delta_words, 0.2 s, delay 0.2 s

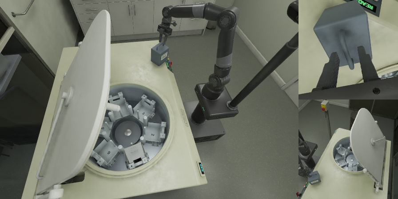R 115 737 1034, -12 98 -14, 73 -1 -69, 35. Camera 1832, 1 84 54, 100 -1 0

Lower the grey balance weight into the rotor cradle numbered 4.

R left 10 down 26 near 10 tipaway 0 close 2
